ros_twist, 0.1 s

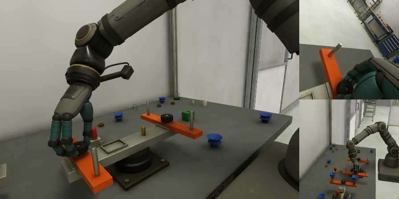R 368 304 96, 0 -1 -100, -53 85 -1, 25, tips 12 21 104, 18 58 105, 3 58 105. Base. Camera 58 380 247, 76 -61 -23, -63 -77 -6

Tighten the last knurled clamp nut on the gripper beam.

twist: {linear: {x: 0.000, y: 0.004, z: 0.000}, angular: {x: -0.04, y: 0.02, z: -1.98}}
gripper: {position: 0.010}
thumb: {thumb_x: 0.003, thumb_y: 0.015, thumb_z: -0.006}
index: {index_x: 0.000, index_y: -0.012, index_z: 0.002}
middle: {middle_x: 0.000, middle_y: 0.000, middle_z: 0.000}
cmd_vel: {linear: {x: 0.000, y: 0.000}, angular: {z: 0.00}}
